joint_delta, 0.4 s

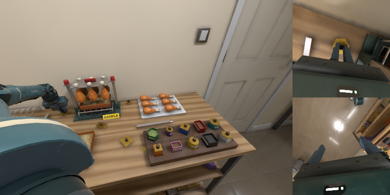R joints 143 81 -111 112 -70 116 -146, 330 -399 330, 0 0 -100, 0 100 0, 110. L joints 37 91 -74 46 -62 45 -1, 271 816 28, 22 26 -94, 77 -64 0, 13. Torso joints 338. Base. Head 34 34. Camera 102 50 524, 68 47 -57, 56 -83 0

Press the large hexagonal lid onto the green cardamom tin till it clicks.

L505568523587464522548487 B500500500
